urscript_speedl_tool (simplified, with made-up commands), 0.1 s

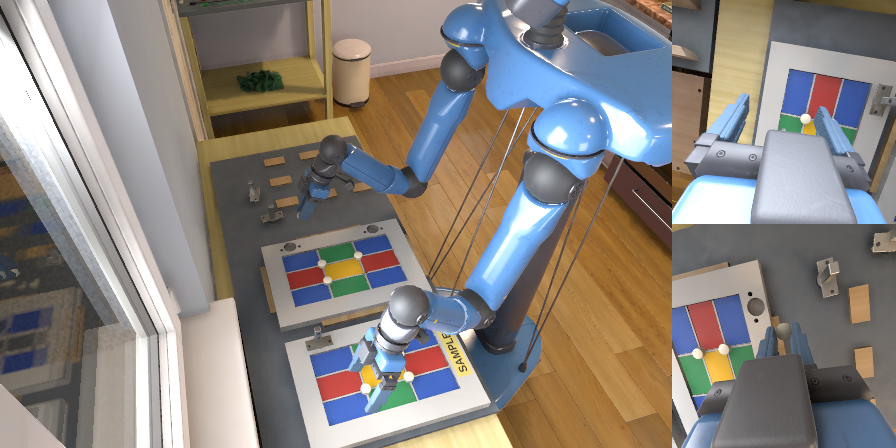R -109 1041 1047, -40 91 -11, -26 0 97, 22. L 44 1005 501, -37 89 -27, -29 17 94, 94. Base. Camera 1152, -1 72 69, 100 1 0

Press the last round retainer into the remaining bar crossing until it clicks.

right: speedl(in_tool([-0.131, -0.235, -0.065, 0.16, 0.07, -0.15]), a=5)
right: rq_move(255)
left: speedl(in_tool([0.000, 0.000, 0.000, 0.00, 0.00, 0.00]), a=5)
left: rq_move(0)
set_base([0.000, 0.000, 0.00])
